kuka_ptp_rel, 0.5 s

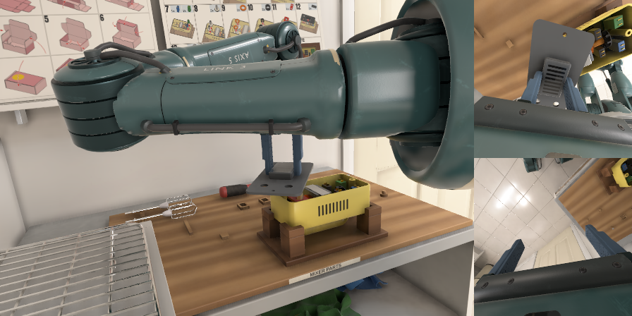R joints 133 15 -101 81 -50 98 -115, 416 -27 1236, 0 0 -100, 0 100 0, 110. L joints 81 96 -65 132 -79 101 28, 283 374 1048, 0 0 -100, -18 -98 0, 39. Torso joints 412. Base. Camera -270 352 1213, 95 18 -25, 16 -98 -9

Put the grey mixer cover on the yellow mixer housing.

R: PTP_REL {A1 0.04, A2 0.00, A3 0.01, A4 0.05, A5 0.02, A6 -0.01, A7 0.05}
L: PTP_REL {A1 -2.72, A2 -15.18, A3 0.92, A4 -1.50, A5 -3.72, A6 0.92, A7 -28.94}
L: GRIP(29.1)
